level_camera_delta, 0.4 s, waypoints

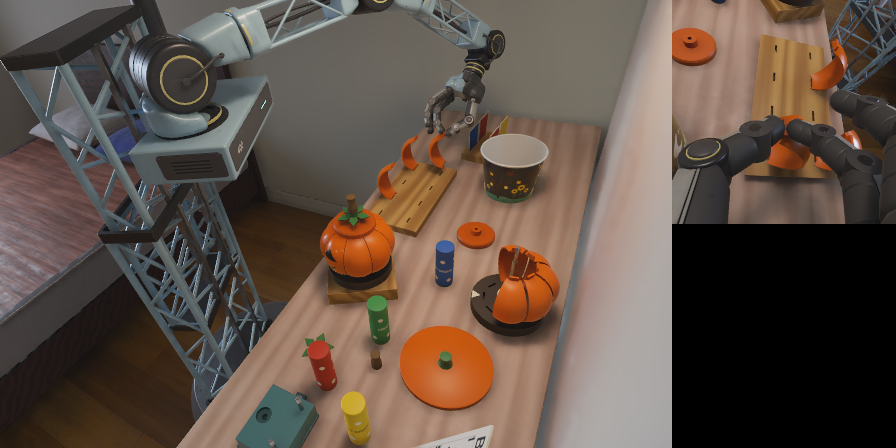R 248 640 1155, -51 64 -57, -83 -20 52, 0, tips 0 -11 175, 30 51 178, 0 12 175, -30 50 178. Base. Camera 818, -9 64 77, 99 14 0

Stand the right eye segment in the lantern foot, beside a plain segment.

R491424369499474501500t500507497i500501501m500491497r500500500 B500500500
